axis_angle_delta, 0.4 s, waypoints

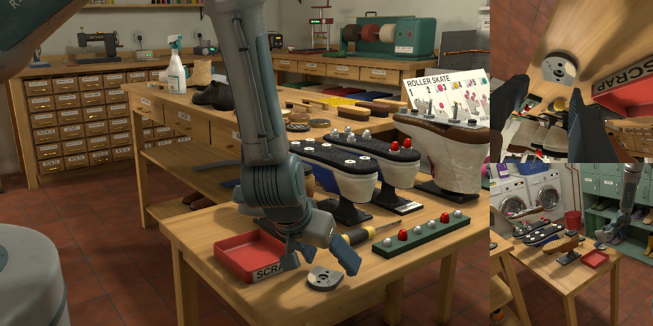R 521 -279 37, 63 2 -78, 1 100 4, 68. Camera -144 -575 447, 79 53 -31, 55 -84 -3

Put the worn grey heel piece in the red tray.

position: -0.2 -0.3 -1.9; rotation: 0.38 0.87 -0.30 0.2
